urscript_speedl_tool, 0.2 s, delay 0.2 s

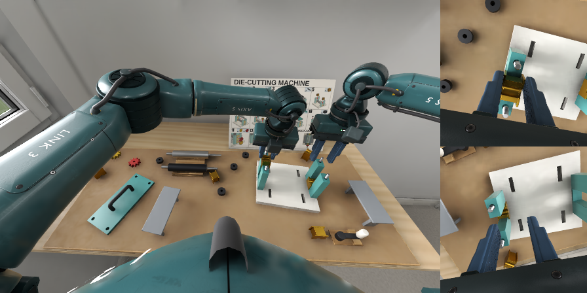R 287 347 305, -1 100 -8, -99 1 17, 35. L 151 391 355, 3 98 18, 99 0 -16, 26. Base. Camera 540, 0 71 71, 100 0 0

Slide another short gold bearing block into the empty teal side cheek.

speedl(in_tool([0.000, 0.000, 0.000, 0.00, 0.00, 0.00]), a=5) # right
rq_move(173) # right
speedl(in_tool([-0.035, 0.001, 0.179, 0.00, 0.00, 0.00]), a=5) # left
rq_move(255) # left
set_base([0.000, 0.000, 0.00])
